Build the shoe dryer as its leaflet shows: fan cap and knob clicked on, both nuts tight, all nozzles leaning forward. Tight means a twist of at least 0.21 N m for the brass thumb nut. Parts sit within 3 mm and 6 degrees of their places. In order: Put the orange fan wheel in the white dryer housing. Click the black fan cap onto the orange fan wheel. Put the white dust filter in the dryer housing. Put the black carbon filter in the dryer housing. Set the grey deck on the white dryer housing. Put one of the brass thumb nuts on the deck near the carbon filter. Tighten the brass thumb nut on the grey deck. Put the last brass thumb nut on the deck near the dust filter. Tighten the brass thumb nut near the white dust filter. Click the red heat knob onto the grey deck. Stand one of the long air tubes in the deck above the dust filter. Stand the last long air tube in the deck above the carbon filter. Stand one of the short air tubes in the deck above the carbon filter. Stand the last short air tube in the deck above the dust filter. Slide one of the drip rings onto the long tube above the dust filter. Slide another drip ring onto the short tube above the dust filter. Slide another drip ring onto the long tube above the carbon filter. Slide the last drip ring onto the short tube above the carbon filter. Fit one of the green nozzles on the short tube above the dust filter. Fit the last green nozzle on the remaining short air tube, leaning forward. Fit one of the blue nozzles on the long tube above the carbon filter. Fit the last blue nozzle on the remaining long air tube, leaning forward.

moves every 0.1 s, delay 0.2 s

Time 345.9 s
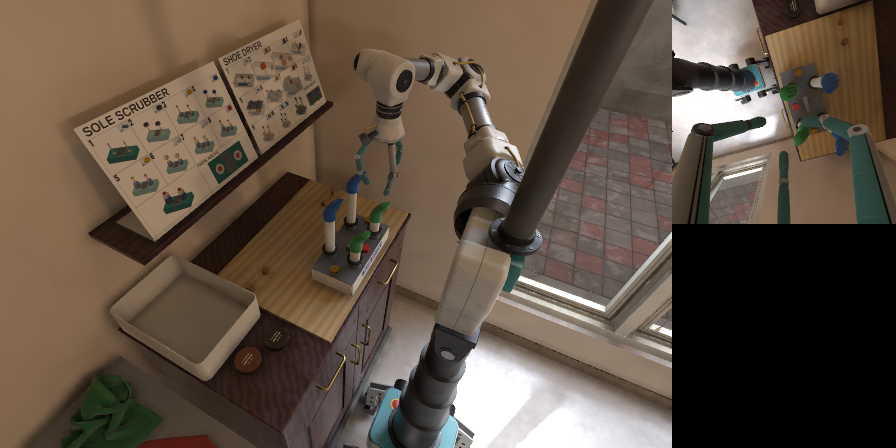C545 R536659446500600500474500596061t500462699i532518700m468518699e595614505

hold
hold
hold
hold
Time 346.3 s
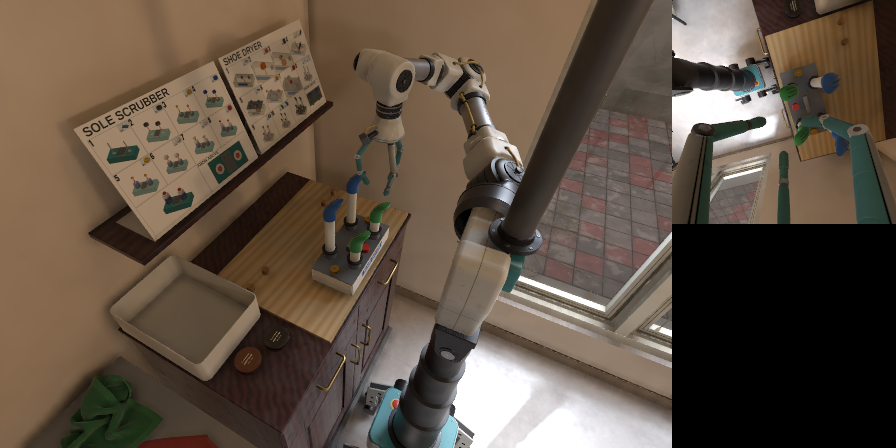C545 R536659446500600500474500596061t500462699i532518700m468518699e595614505

hold
hold
hold
hold
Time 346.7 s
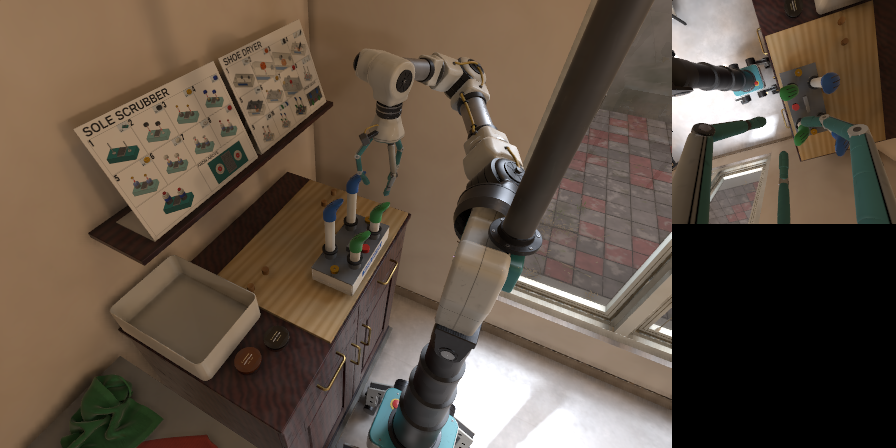C545 R536659446500600500474500596061t500462699i532518700m468518699e595614505

done
